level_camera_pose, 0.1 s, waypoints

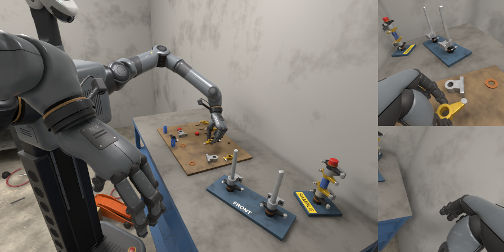R -95 255 250, 0 100 0, 90 0 -44, 96, tips 17 -13 122, 29 106 123, 6 107 125, -18 107 121. L 128 513 892, -31 94 -14, -57 -7 82, 11, tips 16 -27 124, 25 -64 126, 6 -44 67, -13 -40 59. Base. Camera 586, 1 44 90, 100 -3 0
R476564312500600500590500456096t500500500i500500500m500500500r500500500 L532628473469594486443493582011t500500500i500500500m500500500r500500500 B500500500

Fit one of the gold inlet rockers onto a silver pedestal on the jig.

L537620463472594480428493569000t503488497i499512496m500500497r500499499
